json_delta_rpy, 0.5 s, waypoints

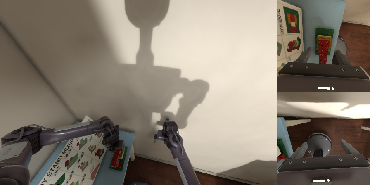R 421 -139 147, 0 0 -100, 0 -100 0, 110. L 344 181 138, 0 0 -100, -7 -100 0, 82. Base. Camera 138 10 872, 73 8 -68, 10 -99 0

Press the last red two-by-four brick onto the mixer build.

{"right": {"position": {"x": -0.4, "y": 0.0, "z": 0.1}, "rotation": {"roll": 0.0, "pitch": -0.1, "yaw": 0.0}}, "left": {"position": {"x": -114.2, "y": 45.4, "z": 7.6}, "rotation": {"roll": -0.1, "pitch": 0.0, "yaw": 17.9}}}
